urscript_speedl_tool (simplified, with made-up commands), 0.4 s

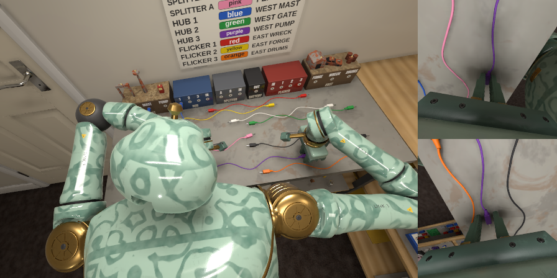R 280 679 314, 9 100 1, -11 0 99, 26. L -110 677 269, -17 98 -3, 14 -1 -99, 11. Base. Camera 692, -8 86 51, 100 9 0

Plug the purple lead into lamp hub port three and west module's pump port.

right: speedl(in_tool([0.000, 0.000, 0.000, 0.00, 0.00, 0.00]), a=5)
right: rq_move(255)
left: speedl(in_tool([0.001, -0.001, 0.001, 0.00, 0.00, 0.00]), a=5)
left: rq_move(255)
set_base([0.000, 0.000, 0.000])
